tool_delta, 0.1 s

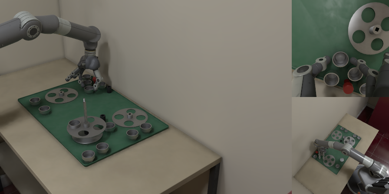R -308 948 1811, -9 99 -11, -87 -2 49, 60, tips 0 -43 176, 30 124 157, 0 40 178, -30 124 157. Base. Camera 999, 0 49 87, 100 0 0

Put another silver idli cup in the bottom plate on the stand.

R500500506500500500491t500505500i500500500m500495500r500500500
